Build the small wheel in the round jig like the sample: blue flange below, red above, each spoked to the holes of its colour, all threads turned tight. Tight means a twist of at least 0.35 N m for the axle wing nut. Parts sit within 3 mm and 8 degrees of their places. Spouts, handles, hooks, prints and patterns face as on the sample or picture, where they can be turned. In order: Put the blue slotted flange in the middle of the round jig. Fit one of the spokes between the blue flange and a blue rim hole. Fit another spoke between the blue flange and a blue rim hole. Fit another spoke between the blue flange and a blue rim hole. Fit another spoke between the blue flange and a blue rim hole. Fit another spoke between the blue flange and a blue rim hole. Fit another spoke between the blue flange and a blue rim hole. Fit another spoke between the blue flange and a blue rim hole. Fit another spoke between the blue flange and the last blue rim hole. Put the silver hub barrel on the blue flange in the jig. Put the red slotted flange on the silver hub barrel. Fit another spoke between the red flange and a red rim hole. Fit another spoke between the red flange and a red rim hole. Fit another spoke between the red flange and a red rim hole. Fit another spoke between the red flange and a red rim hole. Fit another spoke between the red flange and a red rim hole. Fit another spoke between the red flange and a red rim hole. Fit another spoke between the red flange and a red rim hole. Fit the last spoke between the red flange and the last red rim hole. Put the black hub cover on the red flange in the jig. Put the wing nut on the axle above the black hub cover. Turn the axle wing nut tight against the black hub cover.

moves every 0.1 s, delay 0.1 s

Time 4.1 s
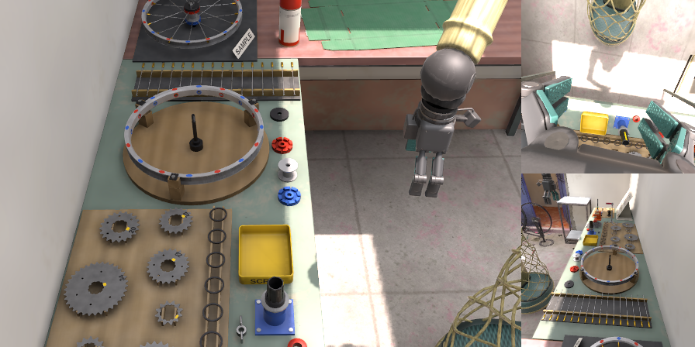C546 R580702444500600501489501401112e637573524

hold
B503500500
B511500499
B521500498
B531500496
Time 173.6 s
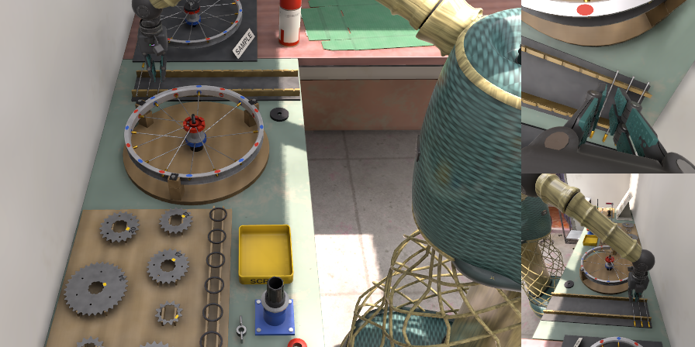C546 R421766610500600500400500495017e523646589

R499514502
R500507499
hold
R501500499
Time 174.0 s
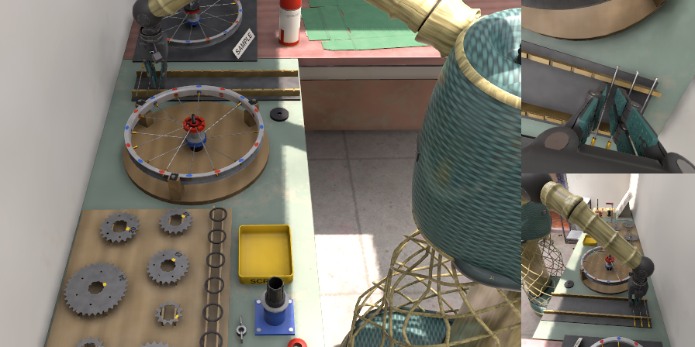C546 R420770610500600501400500498017e521649588

hold
hold
hold
R500503500
R500506501
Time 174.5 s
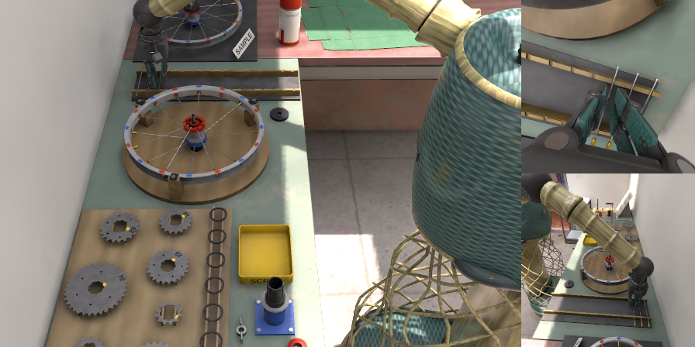C546 R420770610500600501400500497017e521650588

R500507500
R500506500
hold
R501501499
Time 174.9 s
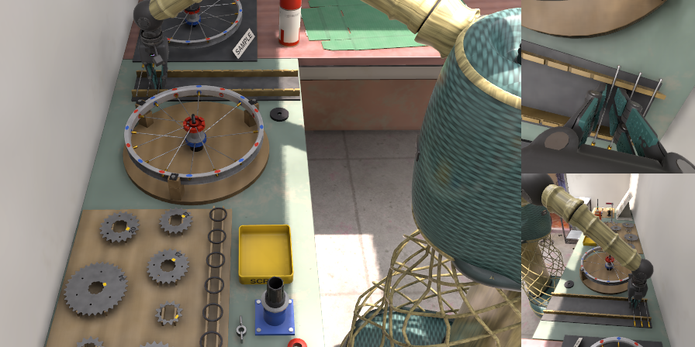C546 R420773611500600501400500497017e521652588

R501500499500500500483
hold
hold
hold
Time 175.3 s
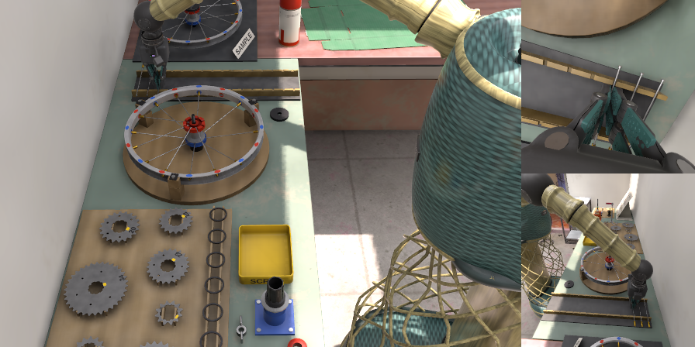C546 R420773611500600501400500497001e521652588

hold
hold
R500495499
R500489499500501500500
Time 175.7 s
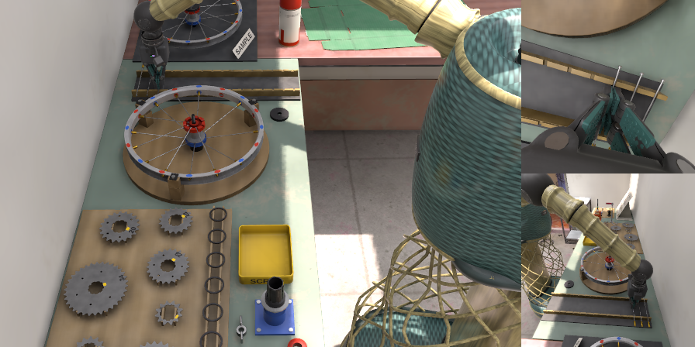C546 R420773611500600501400500497001e521651588

R503478496500503500500
R506470491499506500500
R511466484498512500500e512467498
R516469476498518500500e514462495
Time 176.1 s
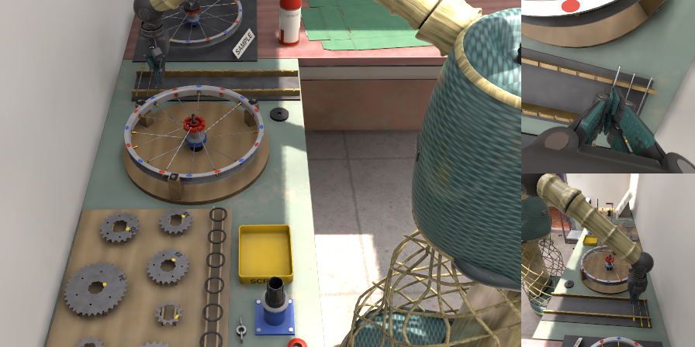C546 R423762607499600500400499508001e524640588

R521476469497524500500
R524484464496528500500
R526489462496530501500
R526491462496531501500
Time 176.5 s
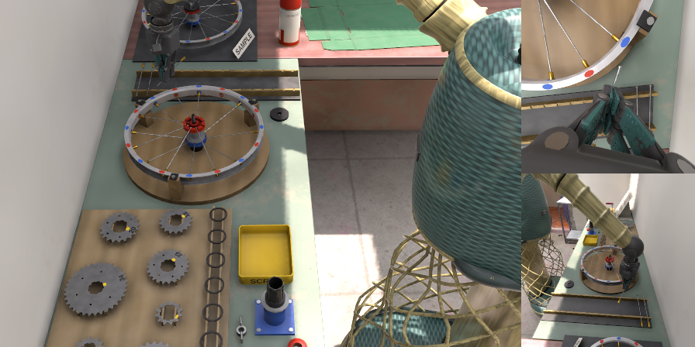C546 R433754593496600496412499547001e530622581

R526491462496531502500
R526492462497531502500e511466474
R527492462497531502500e511466470
R527492462497530503500
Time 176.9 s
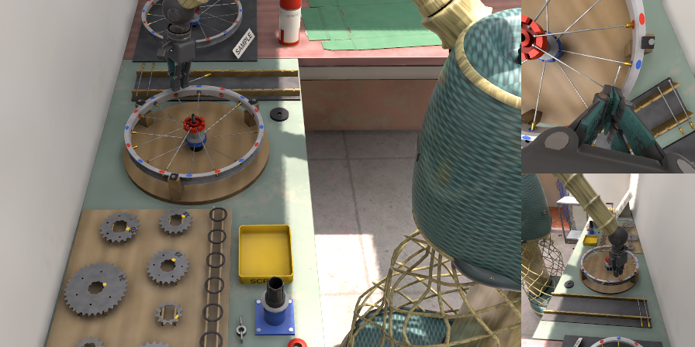C546 R445751577489599494443499582001e534607569

R526491462498531503500
R526492462498531503500
R526492462499530503500e506474438
R526492463500530503500e504478424
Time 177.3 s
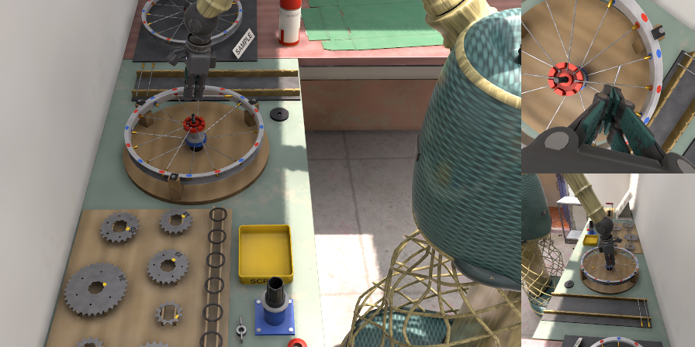C546 R455748562482598497481500598001e537597554

R526493464500530503500e505483417
R525496464501529503500e506490417
R522504469501526503500e503499431
R518512475501521502500
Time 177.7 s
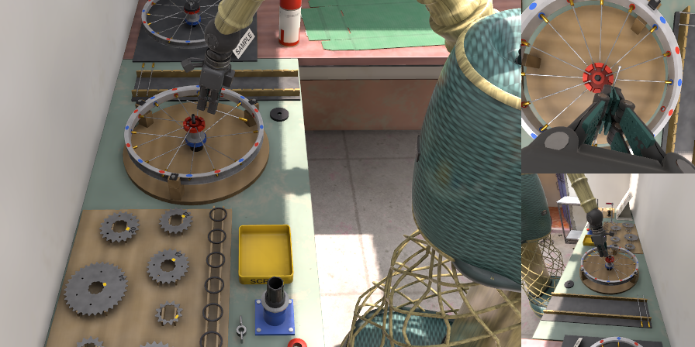C546 R467746545477597508530499595001e540589513

R512518484500514501500
R506520491500508501500
R503515496e492509494
R501508499500501500500e495506495
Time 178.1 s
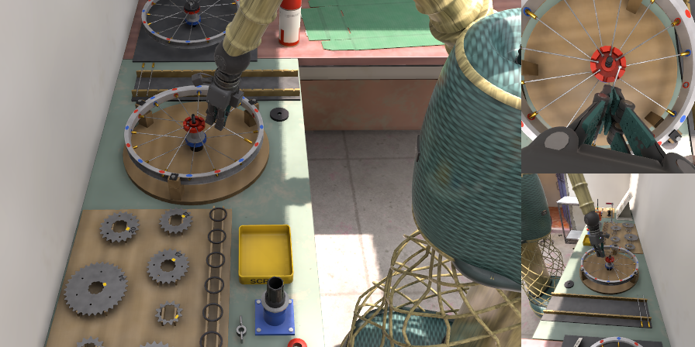C546 R471754540477596512544500590001e537593504

R500503499
hold
hold
hold
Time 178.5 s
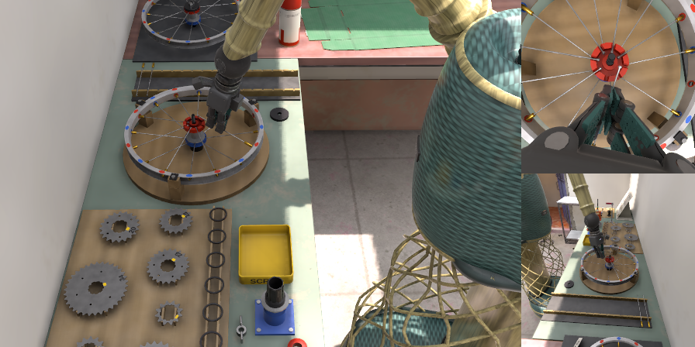C546 R471755540477597512544499590001e537594504

hold
hold
R501500499
R502502498500499499500
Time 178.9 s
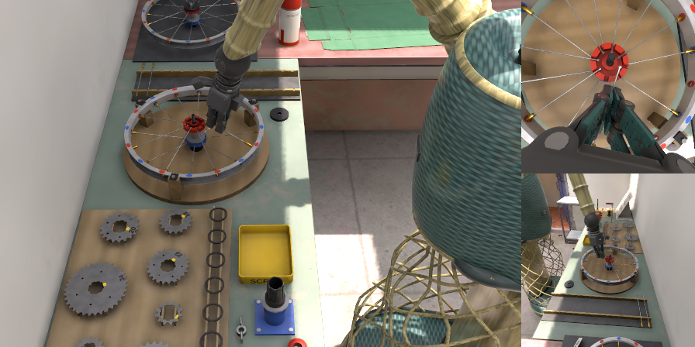C546 R471754540477596512544499590001e537594504

R503503497499498498500
R503503496499497498500
R502502495499497499500
R502502495499496499500
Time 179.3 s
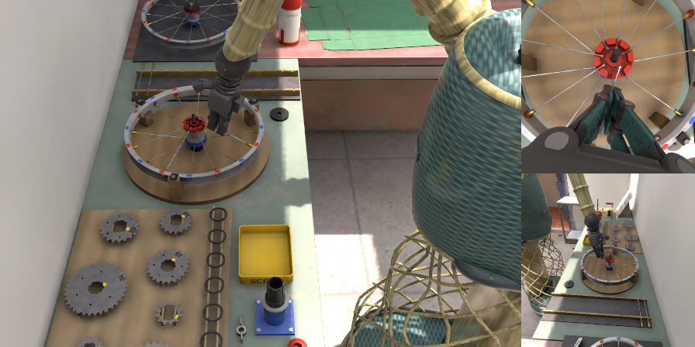C546 R472756538478597510540499591001e536594505

R501502496499496498500
R501504497499497497500
R500505498499498497500
R500505499499499497500
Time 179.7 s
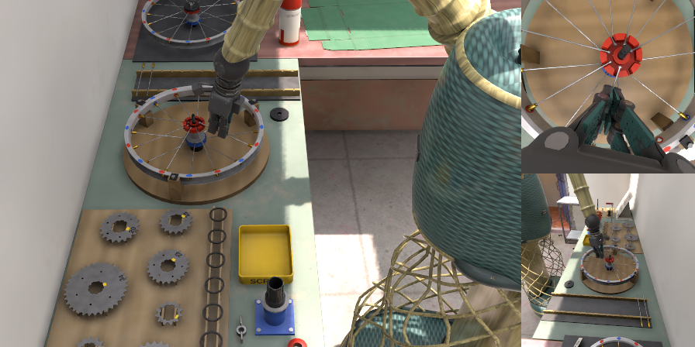C546 R472757537482598508536499593001e535596505

R500503500499500497500
R500502500
hold
hold
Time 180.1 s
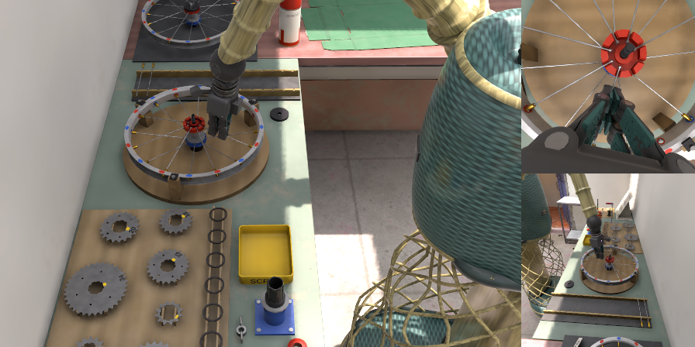C546 R472758537485599507536499593001e534597504

hold
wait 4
R500501500500500500511
hold
hold
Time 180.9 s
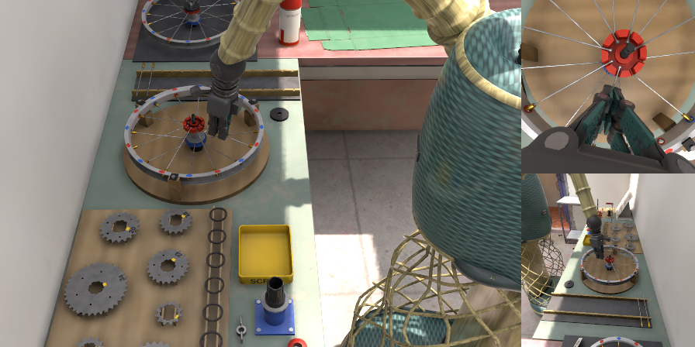C546 R472759537484599507536499593008e534597504

hold
hold
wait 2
R500495500
R500489500e507492502
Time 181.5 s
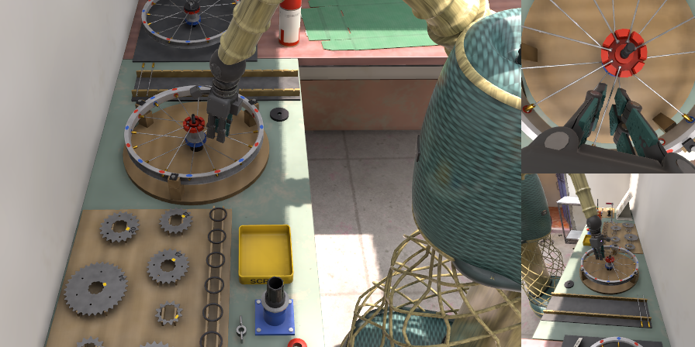C546 R472759537484599507536499593017e534597503

R498480502500498500500e511487505
R496473506500495500500e514485505
R490471513499490499500e512487508
R483475519499485498500e506492519
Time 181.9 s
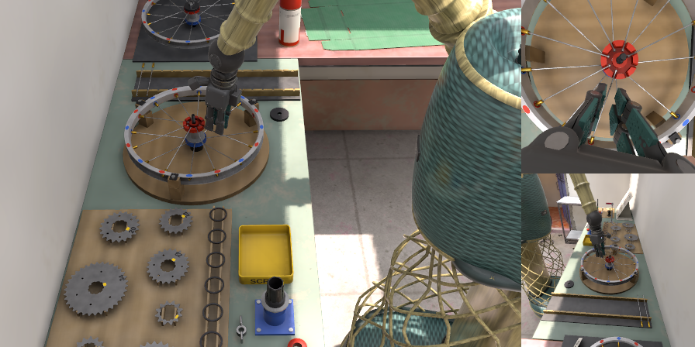C546 R471751538484598507533499595017e538592505

R477485527500479498500e497498535
R474497533500475498500e489506546
R472505536499474498500
R471508536500473498500
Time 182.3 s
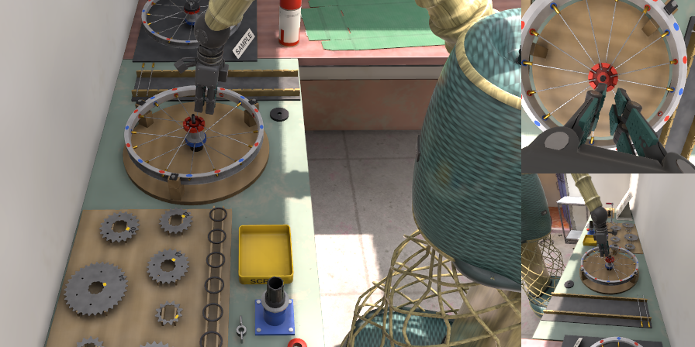C546 R462744549486599501503499600017e537591518

R471509535501473498500
R471509534501473498500
R471509535501473498500
R472509536501473499500
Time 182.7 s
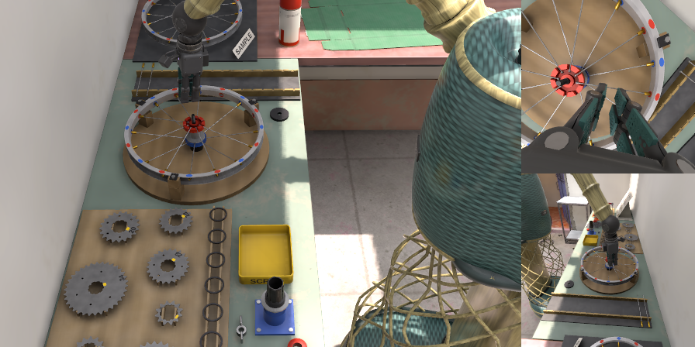C546 R447748567492600496458500591017e528603543

R472509535501473499500
R472509534502473499500
R472509534502473499500
R472509534502474499500
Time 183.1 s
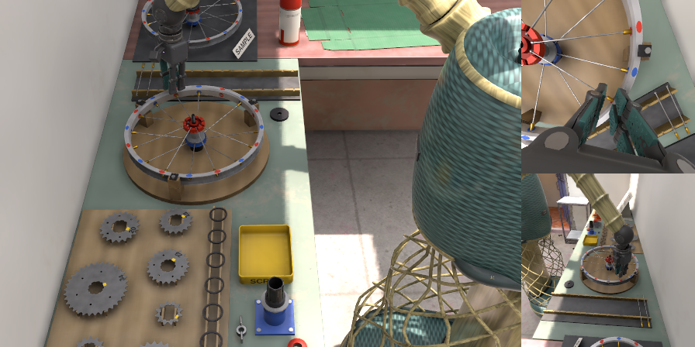C546 R436751581496600496428500569017e524613555

R471509536502473500500e490536531
R471510535503473500500e491538529
R472511535503474500500e491540524
R474513532502475501500
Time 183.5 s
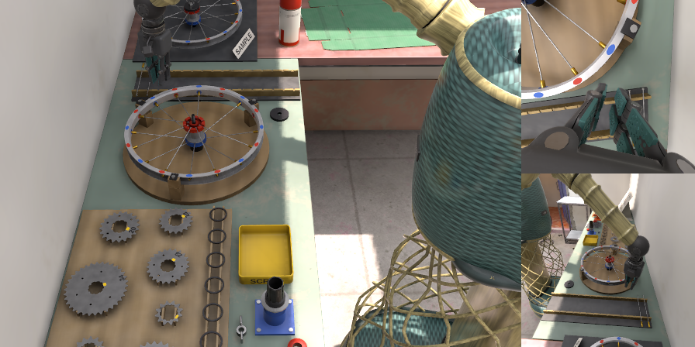C546 R424755596499600498406500535017e519630568

R478517526502479501500
R483522521502484501500
R488523512502490501500
R494522506501494501500
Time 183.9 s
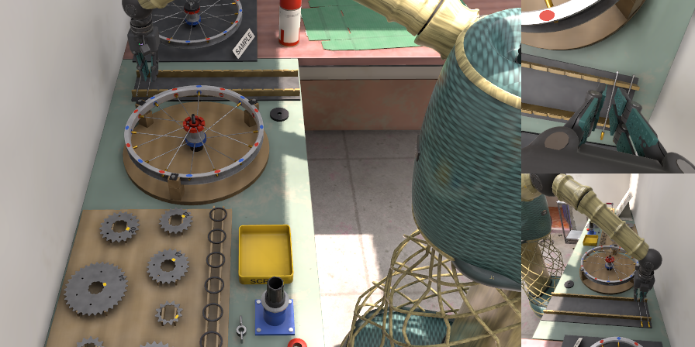C546 R414763609500600500400500503017e515648576

R497515500
R500507499
R501502499
hold
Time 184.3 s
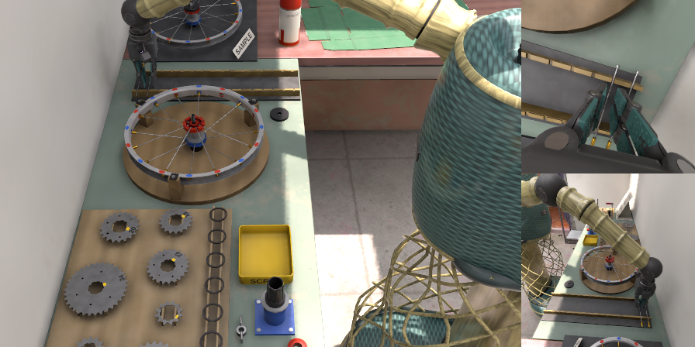C546 R412770610499600501400499498017e513655576

R500500499
hold
hold
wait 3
R500499499
